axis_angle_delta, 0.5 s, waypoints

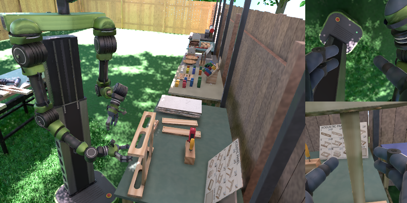R 525 81 1032, 83 55 0, 55 -83 0, 55, tips 0 -36 145, 12 35 146, -12 35 146. L 317 81 1125, -6 -14 -99, 50 -86 9, 54, tips 0 36 145, 12 -35 146, -12 -35 146. Base. Camera 1242 -511 1867, -62 64 -46, 70 71 6

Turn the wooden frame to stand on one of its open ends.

right position: -0.1 0.3 0.0; rotation: -0.80 -0.60 0.01 0.2; gripper: 5.5; thumb: 0.0 0.0 0.0; index: 0.0 0.0 0.0; middle: 0.0 0.0 0.0
left position: -0.1 0.3 0.0; rotation: -0.74 -0.68 -0.04 0.2; gripper: 5.5; thumb: 0.0 0.0 0.0; index: 0.0 0.0 0.0; middle: 0.0 0.0 0.0
base: 0.9 -2.3 2.9
